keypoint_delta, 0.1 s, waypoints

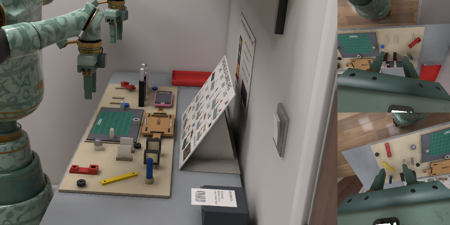R -206 481 1262, -1 100 0, 5 0 100, 47. L -191 468 1835, 0 100 0, 31 0 95, 50. Base. Camera 741, 2 39 92, 100 -4 0

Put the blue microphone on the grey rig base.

R538525483502500511501500490 L527514485514499481487499518 B500499500
